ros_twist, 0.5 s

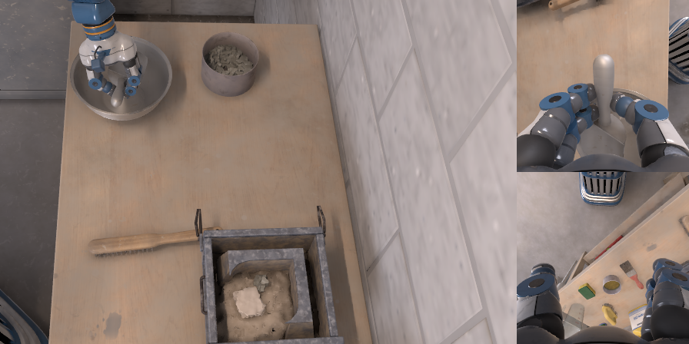R 447 25 1197, 0 0 -100, 0 100 0, 115, tips 0 -72 116, 15 70 117, -15 70 117. L 209 586 1054, 43 -10 -90, -68 -69 -25, 11, tips 0 19 115, 16 -15 117, -15 -14 116. Camera 851 60 2134, -25 45 -86, 76 64 12

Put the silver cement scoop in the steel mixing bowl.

right_twist: {linear: {x: 0.000, y: 0.000, z: 0.000}, angular: {x: 0.00, y: 0.00, z: 0.00}}
right_gripper: {position: 0.115}
right_thumb: {thumb_x: 0.000, thumb_y: 0.000, thumb_z: 0.000}
right_index: {index_x: 0.000, index_y: 0.000, index_z: 0.000}
right_middle: {middle_x: 0.000, middle_y: 0.000, middle_z: 0.000}
left_twist: {linear: {x: -0.025, y: 0.008, z: -0.016}, angular: {x: 0.01, y: 0.02, z: 0.00}}
left_gripper: {position: 0.000}
left_thumb: {thumb_x: 0.000, thumb_y: 0.000, thumb_z: 0.000}
left_index: {index_x: 0.000, index_y: 0.000, index_z: 0.000}
left_middle: {middle_x: 0.000, middle_y: 0.000, middle_z: 0.000}
